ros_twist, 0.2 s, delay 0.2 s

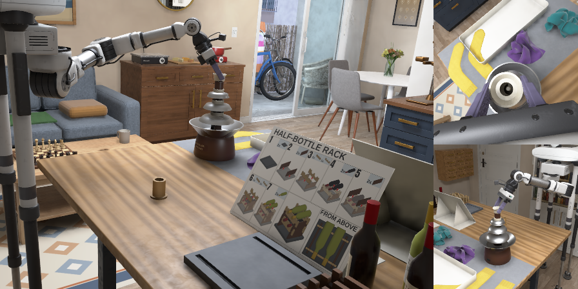R 907 -15 341, 47 -27 -84, -50 -87 0, 54. Base. Camera -160 -1459 598, 57 77 -29, 81 -58 7

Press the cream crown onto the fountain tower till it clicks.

twist: {linear: {x: 0.002, y: -0.003, z: -0.021}, angular: {x: 0.00, y: 0.00, z: 0.00}}
gripper: {position: 0.041}
cmd_vel: {linear: {x: 0.000, y: 0.000}, angular: {z: 0.00}}
